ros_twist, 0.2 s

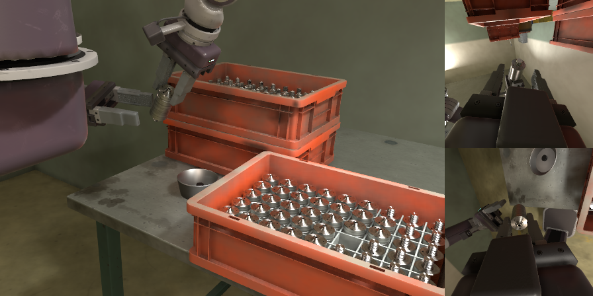R 466 10 272, 9 53 -85, 6 -85 -52, 35. L 459 79 225, 32 -95 -3, 91 30 28, 60. Camera -93 -479 446, 78 51 -36, 56 -83 3

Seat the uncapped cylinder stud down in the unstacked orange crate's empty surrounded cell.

right_twist: {linear: {x: 0.021, y: -0.235, z: 0.023}, angular: {x: -0.28, y: 0.03, z: 0.00}}
right_gripper: {position: 0.025}
left_twist: {linear: {x: -0.044, y: 0.123, z: 0.005}, angular: {x: 0.00, y: 0.00, z: 0.00}}
left_gripper: {position: 0.060}
